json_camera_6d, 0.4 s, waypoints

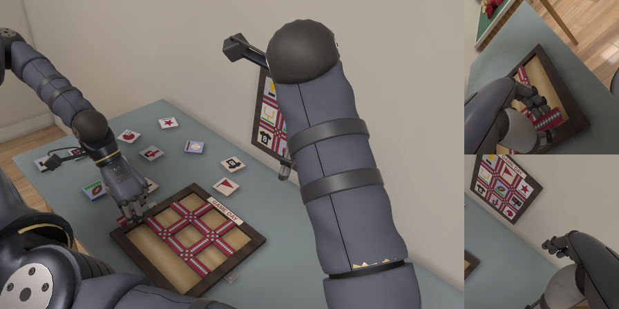R 113 0 567, -7 78 62, 64 -44 63, 96, tips 15 -12 123, 21 106 124, 4 106 125, -13 107 122, -28 104 102. L -242 141 856, 0 74 68, -70 -48 52, 21, tips 15 -29 125, 24 -65 125, 7 -65 125, -10 -41 59, -21 -41 53. Camera 721, 7 -78 -62
{"right": {"position": [0.113, 0.000, 0.567], "rotation": [-0.767, -0.439, 0.469, 0.639, -0.444, 0.628], "gripper": 0.096, "thumb": [0.015, -0.012, 0.123], "index": [0.021, 0.106, 0.124], "middle": [0.004, 0.106, 0.125], "ring": [-0.013, 0.107, 0.122], "little": [-0.028, 0.104, 0.102]}, "left": {"position": [-0.242, 0.141, 0.856], "rotation": [-0.711, 0.476, -0.518, -0.703, -0.481, 0.523], "gripper": 0.021, "thumb": [0.015, -0.029, 0.125], "index": [0.024, -0.065, 0.125], "middle": [0.007, -0.065, 0.125], "ring": [-0.010, -0.041, 0.059], "little": [-0.021, -0.041, 0.053]}}

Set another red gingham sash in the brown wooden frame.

{"right": {"position": [0.113, -0.001, 0.566], "rotation": [-0.767, -0.439, 0.468, 0.638, -0.445, 0.629], "gripper": 0.096, "thumb": [0.015, -0.012, 0.123], "index": [0.021, 0.106, 0.124], "middle": [0.004, 0.106, 0.125], "ring": [-0.013, 0.107, 0.122], "little": [-0.028, 0.104, 0.102]}, "left": {"position": [-0.190, 0.186, 0.838], "rotation": [-0.700, 0.504, -0.506, -0.714, -0.471, 0.518], "gripper": 0.006, "thumb": [0.015, -0.036, 0.123], "index": [0.023, -0.062, 0.125], "middle": [0.006, -0.063, 0.124], "ring": [-0.010, -0.041, 0.060], "little": [-0.021, -0.041, 0.053]}}
